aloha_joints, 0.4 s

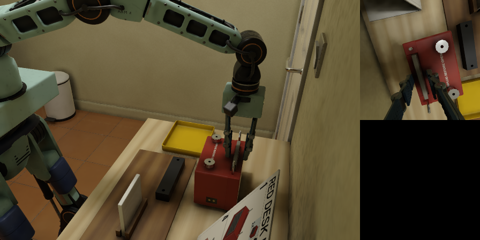R joints 0 64 16 49 -15 68 -78, 700 76 146, 0 0 -100, -100 -1 0, 34. Torso joints 427. Base. Camera 745 -616 660, -24 81 -53, 96 29 0
[-0.002, 1.125, 0.272, 0.860, -0.266, 1.180, -1.356, 0.25, 0.427, 0.000, 0.000, 0.000]

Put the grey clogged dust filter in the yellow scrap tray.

[-0.002, 1.125, 0.272, 0.860, -0.266, 1.181, -1.356, 0.01, 0.427, 0.000, 0.000, 0.000]
